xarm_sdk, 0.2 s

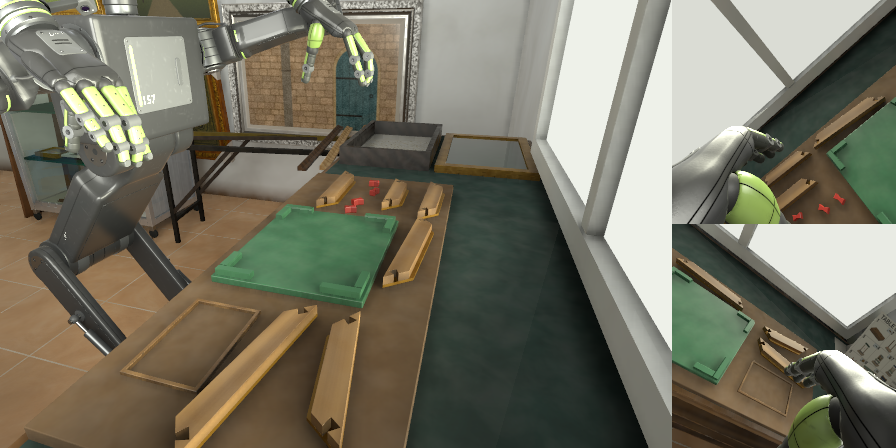R 336 -361 238, 0 0 -100, 100 0 0, 96, tips 15 -12 123, 21 106 124, 4 106 125, -13 107 122, -28 104 102. L 474 43 289, 0 0 -100, -100 0 0, 96, tips 15 12 123, 21 -106 124, 4 -106 125, -13 -107 122, -28 -104 102. Base. Camera 803 -730 368, -35 84 -41, 92 39 0
right.set_servo_cartesian([335.6, -361.0, 237.9, -179.8, -0.2, 90.0])
right.set_gripper_position(850)
right.move_thumb(14.9, -12.0, 123.1)
right.move_index(21.1, 105.6, 124.2)
right.move_middle(3.9, 106.3, 125.3)
right.move_ring(-12.6, 106.7, 121.6)
right.move_little(-28.1, 104.3, 102.2)
left.set_servo_cartesian([474.4, 43.4, 289.4, 179.9, 0.2, -90.0])
left.set_gripper_position(850)
left.move_thumb(15.1, 12.0, 123.1)
left.move_index(21.1, -105.7, 124.2)
left.move_middle(4.0, -106.2, 125.3)
left.move_ring(-12.5, -106.9, 121.5)
left.move_little(-28.1, -104.4, 102.2)
base.move(0.0, 0.0, 0.0)

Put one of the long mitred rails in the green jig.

right.set_servo_cartesian([335.7, -361.0, 237.8, -179.9, -0.1, 90.0])
left.set_servo_cartesian([474.6, 43.5, 289.4, 179.9, 0.1, -90.0])
base.move(5.8, -50.1, 1.7)
